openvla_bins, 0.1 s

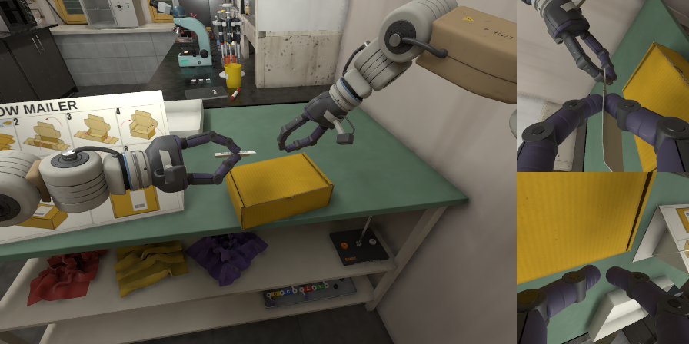R 66 -59 539, -59 51 62, -78 -16 -60, 4, tips 0 -10 146, 0 10 146. L -48 -34 440, 84 -19 51, 9 97 22, 0, tips 0 8 146, 0 -6 147. Base. Head -3 38. Camera 462, 0 -78 -62

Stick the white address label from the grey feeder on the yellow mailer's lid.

128 128 128 128 128 128 9 128 128 128 128 128 128 128 128 128 128 128 128 0 128 128 128 128 128 128 134 112 131 128 128
